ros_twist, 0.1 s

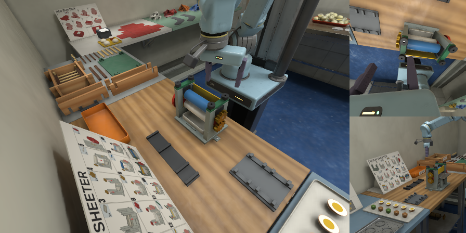R 496 186 295, -1 1 -100, 38 -93 -2, 72. Base. Camera 815 449 539, -41 -58 -70, -78 62 -6

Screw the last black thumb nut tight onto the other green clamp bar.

twist: {linear: {x: -0.003, y: 0.001, z: -0.003}, angular: {x: 0.00, y: 0.00, z: 0.00}}
gripper: {position: 0.072}
cmd_vel: {linear: {x: 0.000, y: 0.000}, angular: {z: 0.00}}
